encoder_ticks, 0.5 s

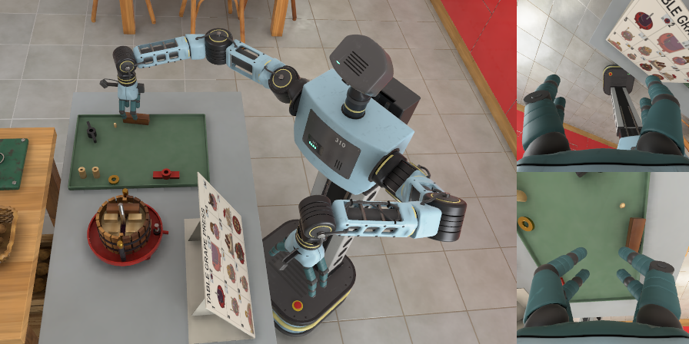R joints 56 86 -60 65 -89 85 -69, 394 -640 148, 2 3 -100, -68 -74 -3, 42, tips 18 -29 131, 19 29 131, -19 29 131, -19 -29 131. L joints 141 37 -123 81 127 -98 125, 488 228 413, 0 0 -100, 0 -100 0, 112, tips 19 66 131, 19 -66 131, -19 -66 131, -19 66 131. Torso joints 736. Base. Camera 995 477 1453, -47 -39 -79, -74 67 11
2691,3022,1368,2785,1035,3021,1262,42,18,-29,131,19,29,131,-19,29,131,-19,-29,131,3649,2472,651,2974,3498,932,3473,112,19,66,131,19,-66,131,-19,-66,131,-19,66,131,736,0,0,2048

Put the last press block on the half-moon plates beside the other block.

2624,3016,1334,2647,1078,2940,1129,42,18,-29,131,19,29,131,-19,29,131,-19,-29,131,3649,2473,651,2974,3498,932,3472,112,19,66,131,19,-66,131,-19,-66,131,-19,66,131,736,0,0,2048
